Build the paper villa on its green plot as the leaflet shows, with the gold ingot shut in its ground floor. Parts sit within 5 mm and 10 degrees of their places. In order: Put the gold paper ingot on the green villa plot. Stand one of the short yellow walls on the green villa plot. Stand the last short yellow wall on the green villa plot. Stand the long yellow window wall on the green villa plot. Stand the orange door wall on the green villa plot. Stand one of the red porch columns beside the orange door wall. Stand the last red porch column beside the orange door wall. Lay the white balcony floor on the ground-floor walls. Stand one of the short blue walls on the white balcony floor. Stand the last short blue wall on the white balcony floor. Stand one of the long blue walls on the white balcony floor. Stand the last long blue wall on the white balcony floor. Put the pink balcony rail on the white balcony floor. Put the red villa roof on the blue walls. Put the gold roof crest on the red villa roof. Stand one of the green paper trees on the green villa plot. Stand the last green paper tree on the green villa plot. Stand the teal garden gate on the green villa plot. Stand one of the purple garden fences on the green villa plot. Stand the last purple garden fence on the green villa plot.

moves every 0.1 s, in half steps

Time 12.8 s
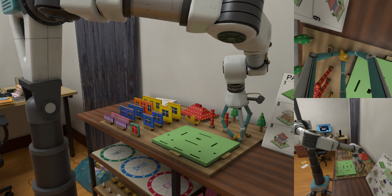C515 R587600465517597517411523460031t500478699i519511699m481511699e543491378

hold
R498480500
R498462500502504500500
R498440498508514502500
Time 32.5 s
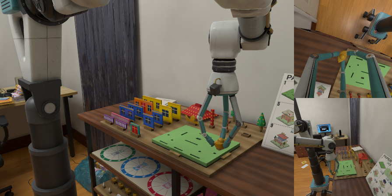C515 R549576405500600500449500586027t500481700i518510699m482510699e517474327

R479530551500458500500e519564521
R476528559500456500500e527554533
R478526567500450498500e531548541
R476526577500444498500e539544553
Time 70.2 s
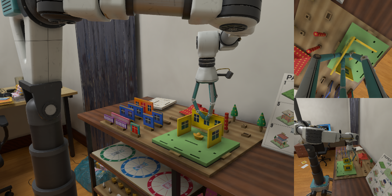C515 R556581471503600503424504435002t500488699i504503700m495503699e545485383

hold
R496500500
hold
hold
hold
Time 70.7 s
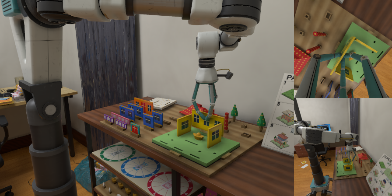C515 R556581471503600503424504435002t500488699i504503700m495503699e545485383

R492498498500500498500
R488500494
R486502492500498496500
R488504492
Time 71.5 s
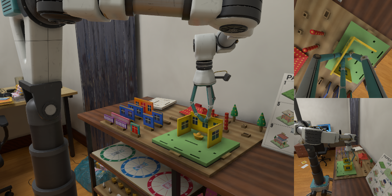C515 R554583469505600503425505434002t500488699i504503700m495503699e545486382

R498506500
hold
hold
hold
R496506500
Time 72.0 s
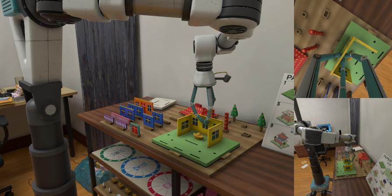C515 R554584469505600503425505434002t500488699i504503700m495503699e545486382

R496512500t500506498i492494496m507496497
Rt500502499i497498499m503499499
Rt500499500i501500500m499500500
Rt500499500i501501500m499501500
Rt500498500i502501500m498501500
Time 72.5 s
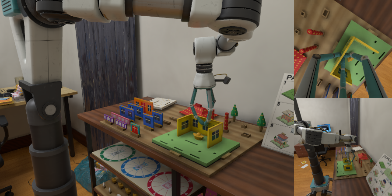C515 R554586469505600503425505434006t500486699i505504700m493504699e545487383

Rt500498500i502501500m498501500
Rt500495500i506503500m494503500
Rt500496500i508504500m494503500
Rt500499500m495503500
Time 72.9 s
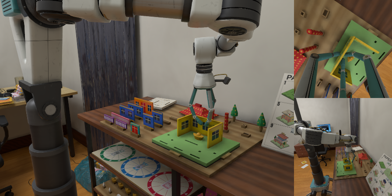C515 R554586469505600503425505434018t500481699i512507700m488507699e545487383

Rt500502500
hold
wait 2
R496480502
R492462508t500499500i501501500m499501500
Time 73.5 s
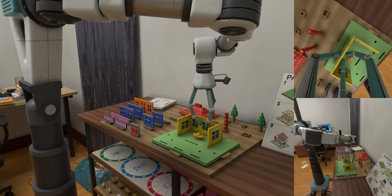C515 R554586469505600503425505434019t500484699i514508700m486508700e545487383

R477442527
R459438549
R436450578e508482568
R421468598
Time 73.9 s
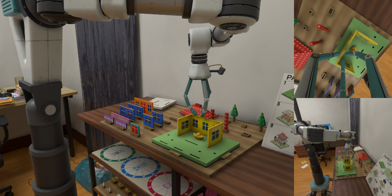C515 R549577476505600503425506434022t500483699i515509700m485509700e546484388

R411484608
R409490612
R409492610500502502500
R409492612
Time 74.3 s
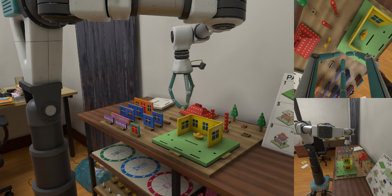C515 R535575494505600502425505434022t500483699i515509700m485509700e545484407

R409492612
R409492610
R409492610
R409490610e457504615
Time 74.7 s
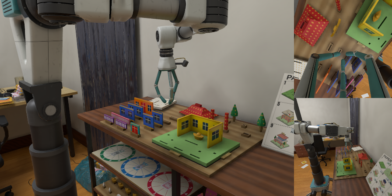C515 R521574512504600502424504435022t500483699i515509700m485509700e541486427

R409492612e449500617
R409492612502500500500
R409492612
R411492610
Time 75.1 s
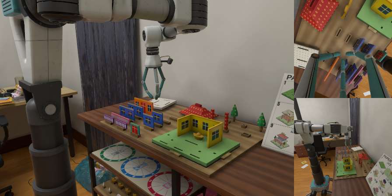C515 R506573531504600502424504435022t500483699i515509700m485509700e532486446

R415496604
R422502592
R442514567
R465522539
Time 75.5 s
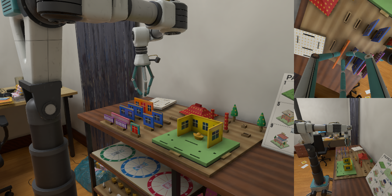C515 R493573547504600502424504435022t500483699i515509700m485509700e519487462

R486522516
R496514504
R498508500
hold
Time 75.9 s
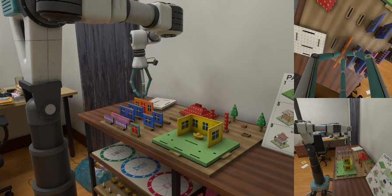C515 R492576549504600503424505435022t500483699i515509700m485509700e517489464

hold
hold
hold
R496510500
R496522500500500502500
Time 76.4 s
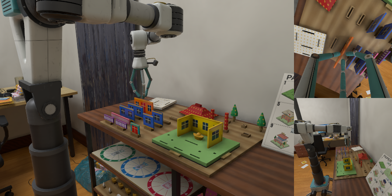C515 R492577549504600503424505435022t500483699i515509700m485509700e517489464

R496538500
R498544500
R498542500
R496534500
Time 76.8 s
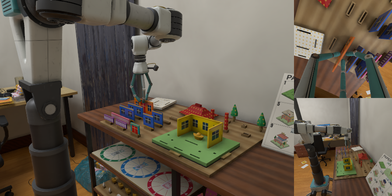C515 R492584549503600503424504435022t500483699i515509700m485509700e516493464

hold
hold
R498500500
Rt500503500i497498500m502498500
R498500500t500505500i495496500m504497500
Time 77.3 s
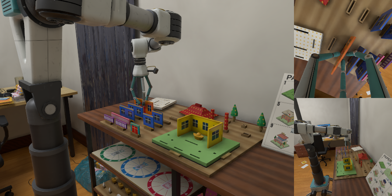C515 R492586549503600503424504435021t500483699i514509700m485508700e516495464

Rm504497500
Rt500505500i495497500m505498500
Rt500505500i495497500m505498500
Rt500501500i494497499m505498500
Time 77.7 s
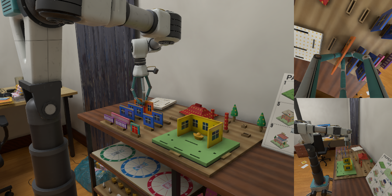C515 R492587549503600503424504435009t500489700i509505700m491506700e516495464

Rt500499500i494496499m500499500
Rt500504499i496497498m503497499
Rt500509497i492494496m508495496
Rt500512496i490493495m510494495
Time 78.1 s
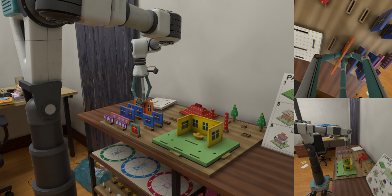C515 R492587549503600503424504435004t500489700i505504700m493504699e516495464

hold
hold
R498482500m508494497
R498464500
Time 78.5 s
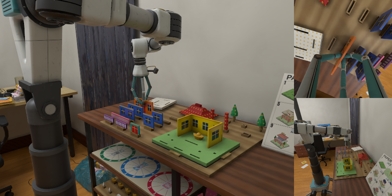C515 R492586549503600503424504435003t500490699i504504699m494504699e516495464

R498434500
R498416494
R509406472
R522410443
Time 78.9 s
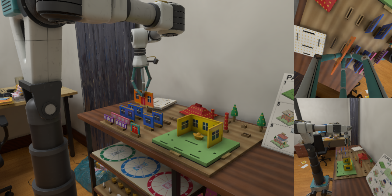C515 R493573547503600503424504435003t500490699i504504699m494504699e519488462

R536432409
R545454387
R551470373
R551478371
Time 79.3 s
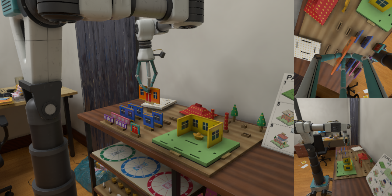C515 R500565529503600504424505435003t500490699i504504699m494504699e531483447

R551480371
R551480371
R551478371
R551478371
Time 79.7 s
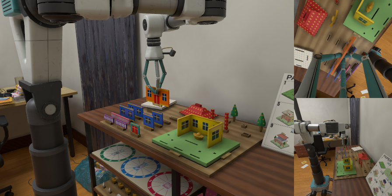C515 R510562507503600504424505435003t500490699i504504699m494504699e541480426

R549480371e531482367
R551480371
R551480371
R551478373
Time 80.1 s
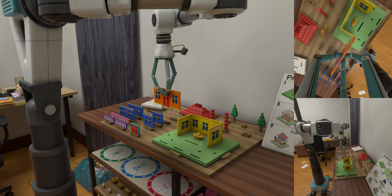C515 R519559486503600504424505435003t500490699i504504699m494504699e546478403

R549480371i491491495m507493496
R549480373
R549484375
R549492383
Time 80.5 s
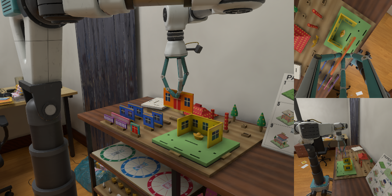C515 R527556465503600504424505435002t500490699i504504699m494504699e545477379

R541510403e471502389
R534530429e476504421
R523548459
R517560480498500500500
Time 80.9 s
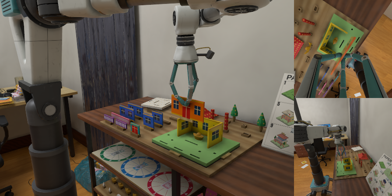C515 R533561453503600503424504435002t500490699i504504699m494504699e541477364

R510564496
R506566502
R506566506
R506566506
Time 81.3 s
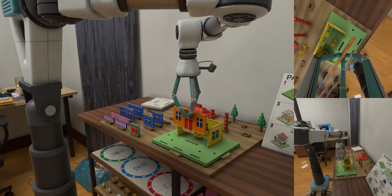C515 R535573453502600502424503435002t500490699i504504699m494504699e541481365

R504556506
R502544506
R500528504
R500516502
